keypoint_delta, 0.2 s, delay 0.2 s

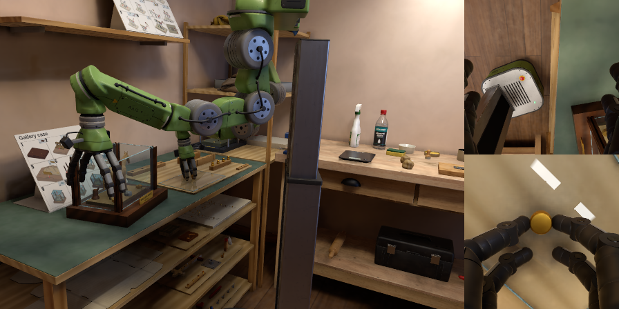R -177 504 1678, 16 99 6, 36 0 -93, 19, tips 18 -18 147, 18 17 147, -18 19 147, -18 -18 147. L -339 311 925, 0 100 0, -87 0 49, 126, tips 18 74 147, 18 -74 147, -18 -74 147, -18 74 147. Base. Camera 1356, 1 23 97, 100 -4 0

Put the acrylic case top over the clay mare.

R500502500503499496499499505t500499499i500499499m500493500r500508500 L500500501500500499500499499 B500500500
